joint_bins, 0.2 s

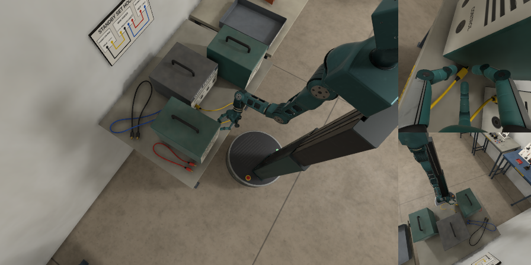R joints -9 -1 77 39 -98 -24, 336 221 873, 22 78 -58, 91 5 40, 35, tips 0 -26 153, 22 13 152, -23 13 152. Torso joints 842. Base. Camera 90 570 2102, 23 -17 -96, -66 -75 -3

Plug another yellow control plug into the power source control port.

127 130 120 126 131 122 61 128 128 128 128 128 128 128 128 128 128 128 128 128
